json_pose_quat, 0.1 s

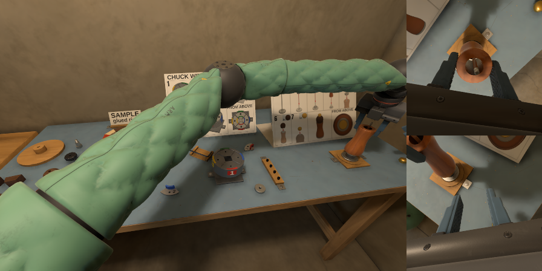R 794 -596 995, 26 56 -79, 91 -42 0, 38. L 779 -459 998, 20 -16 -97, -64 -77 0, 49. Base. Head 12 36. Camera 149 8 1353, 79 17 -59, 21 -98 -1
{"right": {"position": [0.794, -0.596, 0.995], "rotation": [0.177, -0.797, -0.508, -0.275], "gripper": 0.038}, "left": {"position": [0.779, -0.459, 0.998], "rotation": [0.042, 0.931, -0.340, 0.123], "gripper": 0.049}, "base": [0.000, 0.000, 0.000], "head": [0.207, 0.623]}

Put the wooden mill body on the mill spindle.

{"left": {"position": [0.779, -0.459, 0.992], "gripper": 0.039}}
